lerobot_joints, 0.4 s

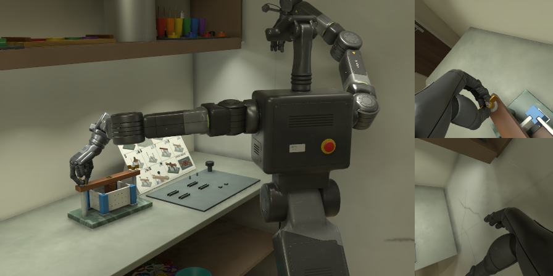R joints 128 14 -84 48 -93 95 -146, 563 -115 1408, 0 0 -100, 100 0 0, 96, tips 15 -12 123, 21 106 124, 4 106 125, -13 107 122, -28 104 102. L joints 95 102 -103 93 53 -93 108, 222 713 976, -1 0 -100, 43 -91 0, 2, tips 12 -37 123, 23 -57 125, 8 -50 121, -10 -41 57, -22 -41 52. Torso joints 347. Base. Camera -1398 561 1515, 96 -18 -24, -18 -98 -1
{"right_j1.pos": 128.2, "right_j2.pos": 14.1, "right_j3.pos": -84.1, "right_j4.pos": 48.4, "right_j5.pos": -93.5, "right_j6.pos": 94.9, "right_j7.pos": -145.8, "right_grip.pos": 100, "right_thumb_x.pos": 14.9, "right_thumb_y.pos": -12.0, "right_thumb_z.pos": 123.1, "right_index_x.pos": 21.1, "right_index_y.pos": 105.6, "right_index_z.pos": 124.2, "right_middle_x.pos": 3.9, "right_middle_y.pos": 106.3, "right_middle_z.pos": 125.3, "right_ring_x.pos": -12.5, "right_ring_y.pos": 106.7, "right_ring_z.pos": 121.6, "right_little_x.pos": -28.1, "right_little_y.pos": 104.3, "right_little_z.pos": 102.2, "left_j1.pos": 94.9, "left_j2.pos": 102.3, "left_j3.pos": -103.2, "left_j4.pos": 93.3, "left_j5.pos": 53.3, "left_j6.pos": -92.9, "left_j7.pos": 108.3, "left_grip.pos": 2, "left_thumb_x.pos": 12.0, "left_thumb_y.pos": -36.7, "left_thumb_z.pos": 122.8, "left_index_x.pos": 23.0, "left_index_y.pos": -56.9, "left_index_z.pos": 124.6, "left_middle_x.pos": 8.0, "left_middle_y.pos": -50.3, "left_middle_z.pos": 121.1, "left_ring_x.pos": -9.8, "left_ring_y.pos": -41.2, "left_ring_z.pos": 57.0, "left_little_x.pos": -21.7, "left_little_y.pos": -41.3, "left_little_z.pos": 51.5, "t1.pos": 346.8, "forward.pos": 0.0, "left.pos": 0.0, "turn_left.pos": 0.0}

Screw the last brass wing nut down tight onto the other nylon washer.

{"right_j1.pos": 128.1, "right_j2.pos": 14.2, "right_j3.pos": -84.1, "right_j4.pos": 48.4, "right_j5.pos": -93.5, "right_j6.pos": 94.8, "right_j7.pos": -145.9, "right_grip.pos": 100, "right_thumb_x.pos": 14.9, "right_thumb_y.pos": -12.0, "right_thumb_z.pos": 123.1, "right_index_x.pos": 21.1, "right_index_y.pos": 105.6, "right_index_z.pos": 124.3, "right_middle_x.pos": 3.9, "right_middle_y.pos": 106.3, "right_middle_z.pos": 125.3, "right_ring_x.pos": -12.6, "right_ring_y.pos": 106.7, "right_ring_z.pos": 121.6, "right_little_x.pos": -28.2, "right_little_y.pos": 104.3, "right_little_z.pos": 102.2, "left_j1.pos": 95.6, "left_j2.pos": 113.3, "left_j3.pos": -102.7, "left_j4.pos": 100.8, "left_j5.pos": 50.6, "left_j6.pos": -70.3, "left_j7.pos": 76.2, "left_grip.pos": 0, "left_thumb_x.pos": 22.3, "left_thumb_y.pos": -67.5, "left_thumb_z.pos": 107.9, "left_index_x.pos": 19.9, "left_index_y.pos": -38.8, "left_index_z.pos": 116.5, "left_middle_x.pos": 5.6, "left_middle_y.pos": -41.6, "left_middle_z.pos": 116.5, "left_ring_x.pos": -10.6, "left_ring_y.pos": -41.8, "left_ring_z.pos": 56.6, "left_little_x.pos": -21.5, "left_little_y.pos": -41.8, "left_little_z.pos": 51.2, "t1.pos": 347.0, "forward.pos": 0.0, "left.pos": -0.1, "turn_left.pos": 0.0}
